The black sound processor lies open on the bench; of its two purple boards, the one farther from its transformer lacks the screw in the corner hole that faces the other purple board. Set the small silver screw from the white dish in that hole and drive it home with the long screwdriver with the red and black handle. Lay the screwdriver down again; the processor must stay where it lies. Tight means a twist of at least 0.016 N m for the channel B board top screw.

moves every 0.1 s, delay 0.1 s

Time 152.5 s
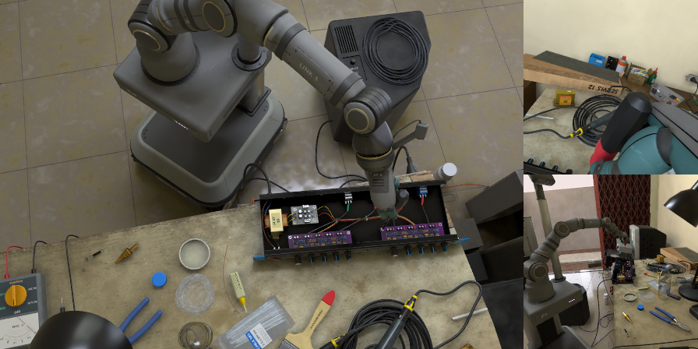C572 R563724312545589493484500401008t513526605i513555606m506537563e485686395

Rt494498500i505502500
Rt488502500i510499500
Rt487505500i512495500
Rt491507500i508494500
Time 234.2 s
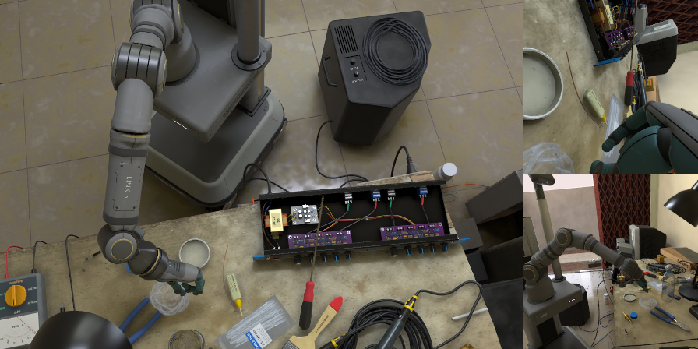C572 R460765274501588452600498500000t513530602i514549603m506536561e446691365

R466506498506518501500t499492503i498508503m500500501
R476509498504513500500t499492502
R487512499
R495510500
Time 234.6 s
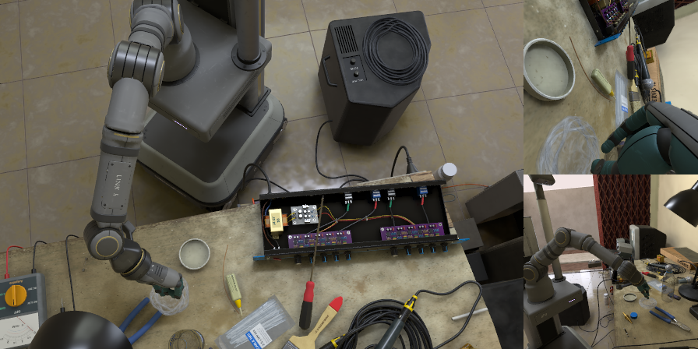C572 R450767274492591458598500481006t513526604i513553605m506536562e445691365

Ri500502500
hold
hold
hold
hold
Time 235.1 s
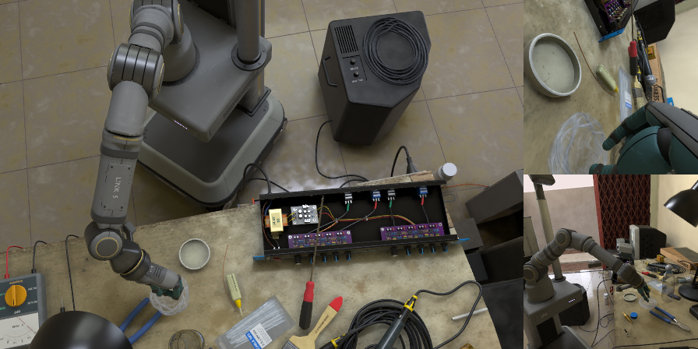C572 R449769274492591459598500480010t512523604i513555605m506536562e444692364

hold
R500499500
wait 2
R500501501
R500502501
R500504501
R499505500
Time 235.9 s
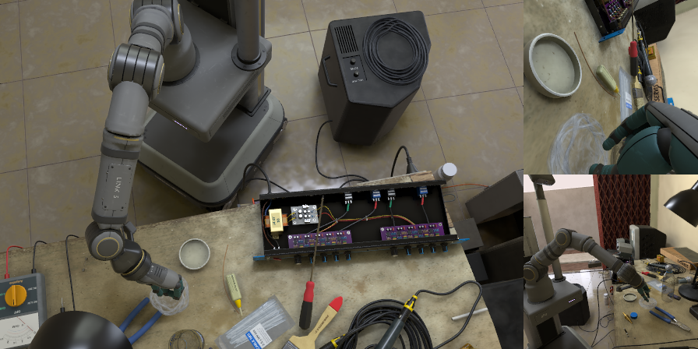C572 R450769274492591459598500480010t512523604i513556605m506536562e445692364

R499506500
R499506500
R499505500
R499505500
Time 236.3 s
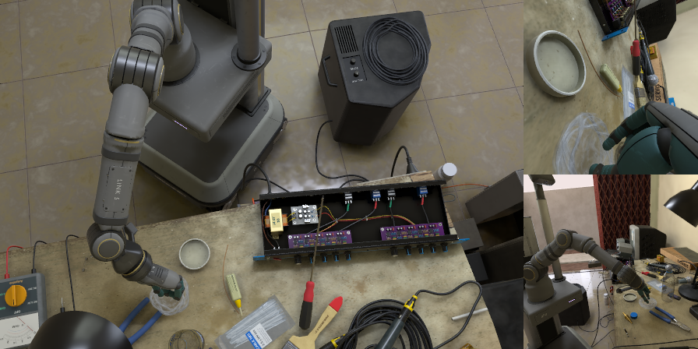C572 R450771274492591459598500480010t512523604i513556605m506536562e444692363

R499505500
R499505501
R499505501
R499506501
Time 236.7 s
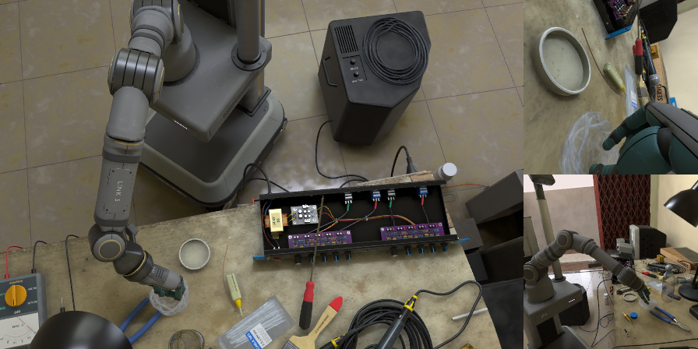C572 R450774274492591459598500480010t512523604i513556605m506536562e444693363

R499506500
R499506500
R500505500
R500505501
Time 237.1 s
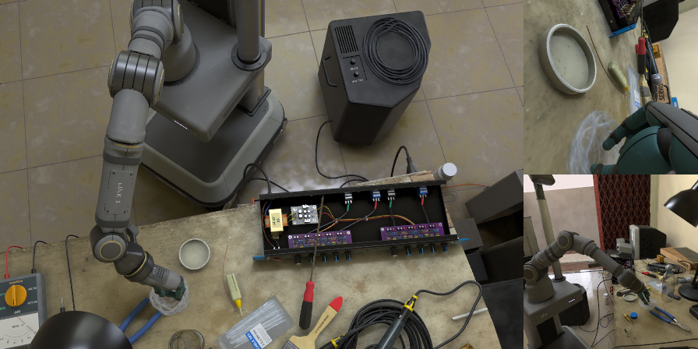C572 R450776274492591459598500480010t512523604i513556605m506536562e444694362

R500505501
R499506501
R499499500
hold
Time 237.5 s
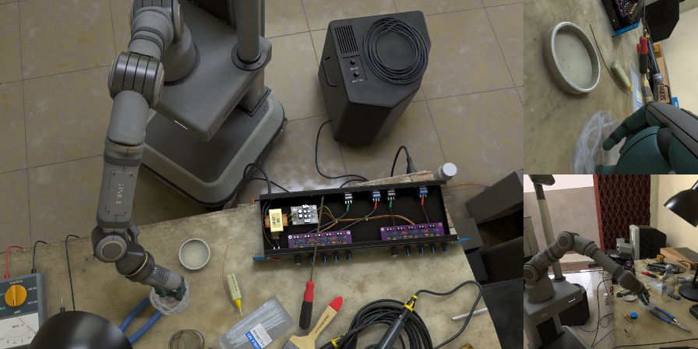C572 R450777274492591458598500480010t512523604i513556605m506536562e444695362

Rt502500501
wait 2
Rt502500500
hold
R501500501500498500500
R504500501500495500500
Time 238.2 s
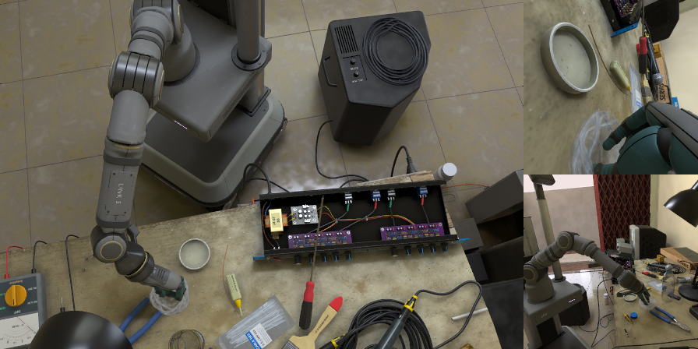C572 R450776274492591459598500480010t513523605i513556605m506536562e444695362

R508500501500490500500
R512500501500487500500
R514501502500485500500
R515501502500484500500
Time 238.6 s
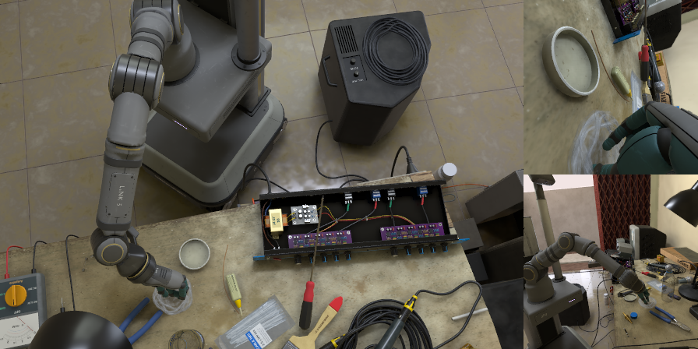C572 R452776274495591458599500488011t513522605i513555605m506536562e444696361

R515500501500484500500t500501500i499501501
R515500501500483500500
R515500501500483499500
R514501501500484499500
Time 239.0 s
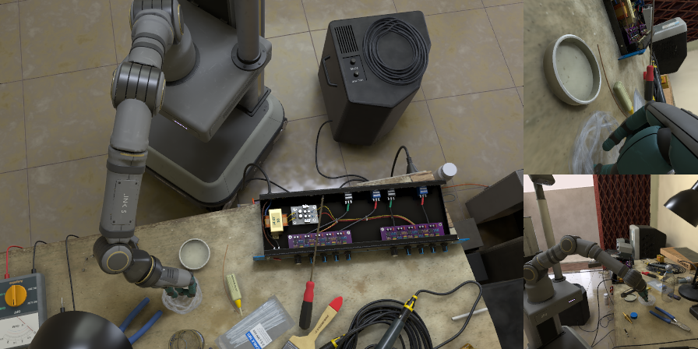C572 R457776274502591458600500506011t513522605i512555606m506536562e444700359

R513500501500485500500i500501500
R511500501500487500500
R509500501500491500500t500502499
Ri500502500
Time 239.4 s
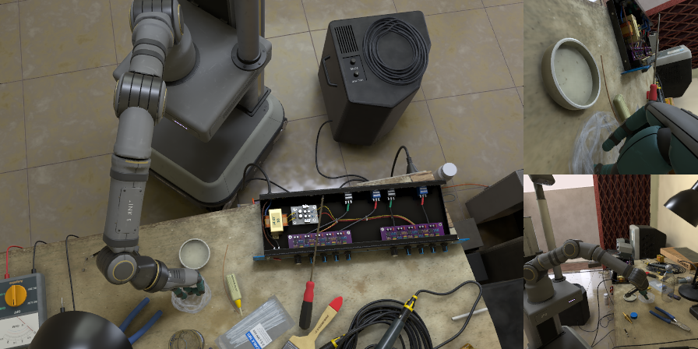C572 R462777275510591459597500524010t513523605i513555606m506536562e444704357

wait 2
Ri500502500
Rt501500500
R499498501i500502500
R499493500
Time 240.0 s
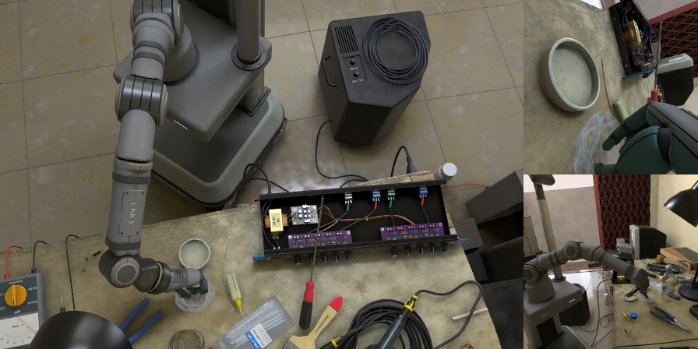C572 R463777275511591459596500527009t513524604i513555605m506536562e444706356

R499485501t500499500
R497474501
R491468504499499499500t500495501i500504500
R478473510496499499500t500490501i500509500
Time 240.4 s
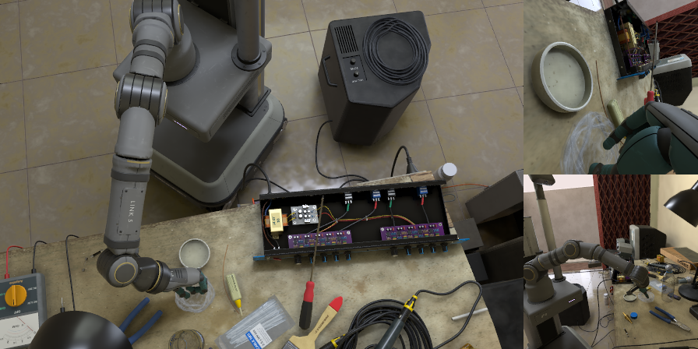C572 R463773275512591459596500527011t513523604i513557605m506536562e444704357

R465483517493500498500t500487500i500511500
R455492522491500497500
R450497524490500497500
R449499525490500497500
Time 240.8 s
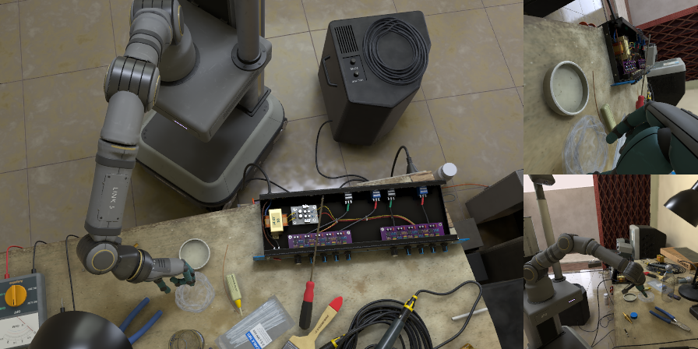C572 R454766279513588454596500528027t513512604i513567605m506536562e441695361

R449500525490500497500
R451500524490500497500
R455501522491500498500
R465500517493500498500
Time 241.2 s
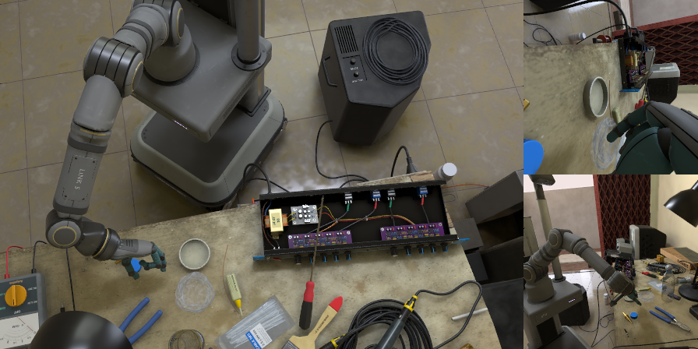C572 R440766285516582445596500528030t513510604i513568605m506536562e434690366

R475500512495500499500
R486500507
hold
hold
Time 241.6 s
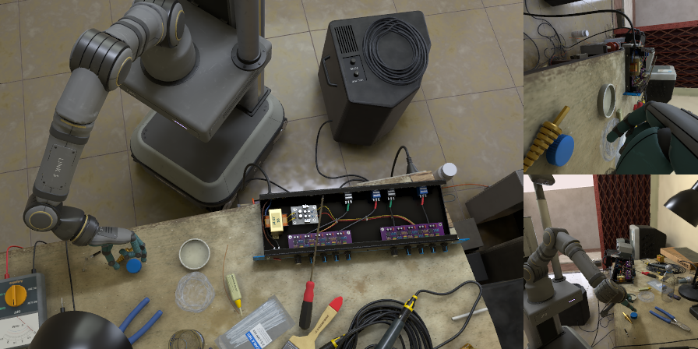C572 R428766291518577438596500528030t513510604i513568605m506536562e430688368

hold
R499500500500499500500
R499506499501497500500
R499512499502494500500
